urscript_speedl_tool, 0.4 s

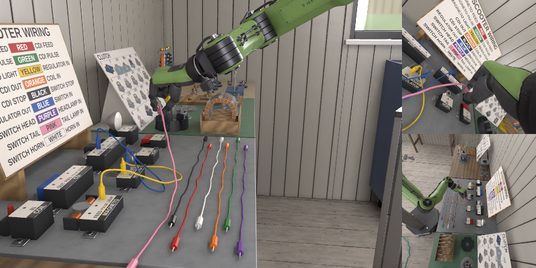R -102 199 918, -26 87 43, -92 -36 17, 1, tips 13 35 125, 16 58 126, 6 45 65, -10 42 58. Base. Camera 358, 0 28 96, 100 0 0

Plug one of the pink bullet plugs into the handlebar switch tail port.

speedl(in_tool([0.000, 0.000, 0.000, 0.00, 0.00, 0.00]), a=5)
rq_move(255)
set_thumb([0.000, 0.000, 0.000])
set_index([0.000, 0.000, 0.000])
set_middle([0.000, 0.000, 0.000])
set_ring([0.000, 0.000, 0.000])
set_base([-0.019, 0.002, -0.413])
